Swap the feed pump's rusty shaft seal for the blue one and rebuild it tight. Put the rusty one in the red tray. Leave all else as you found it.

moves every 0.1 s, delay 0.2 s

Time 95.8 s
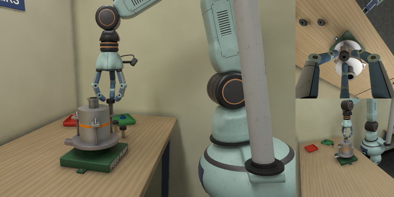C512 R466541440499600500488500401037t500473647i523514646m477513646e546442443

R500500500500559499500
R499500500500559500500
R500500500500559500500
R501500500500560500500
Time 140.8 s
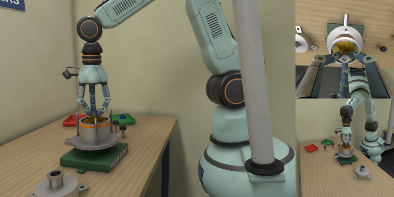C512 R454550428500600500558500582018t500483647i515508646m485509647e531446441

R500498501500440500500
R500498501500441500500
R500499500500441500500
R500498501500442500500
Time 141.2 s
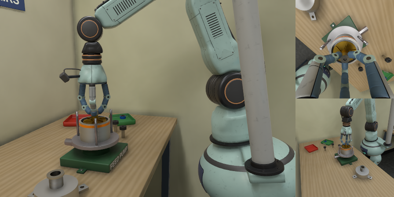C512 R454550428499600500473500596018t500484647i515508646m485509647e531446441

R500498501500440499500
R500499500500441499500
R500498500500441500500
R500498500499441500500
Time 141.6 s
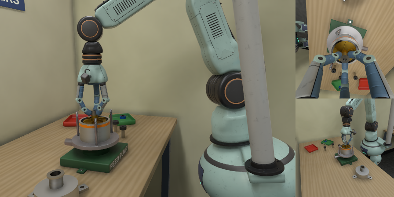C512 R454550428500600500408500539018t500484647i515508646m485509647e531446441

R500499500499442500500
R500498500500442500500
R500498500500441500500
R500499500500440500500
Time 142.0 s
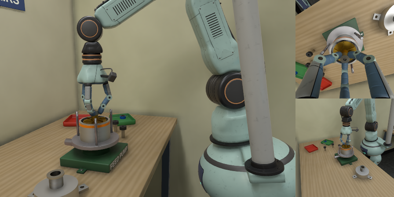C512 R454550428500600500412500453018t500484647i515508646m485509647e531446441

R500499500500441500500
R500498500500441500500
R500498500500442500500
R500499499500442500500
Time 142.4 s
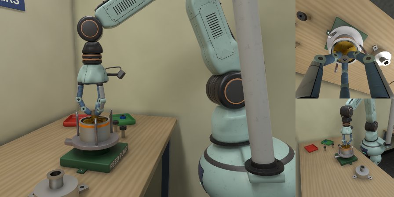C512 R454550428500600500482500402018t500484647i515508646m485509647e531446441

R500498499500440500500
R500498499500441500500
R500499499500442500500t500516492i480490488m520488487
R501499500500449500500t500506498i493496497m507495497
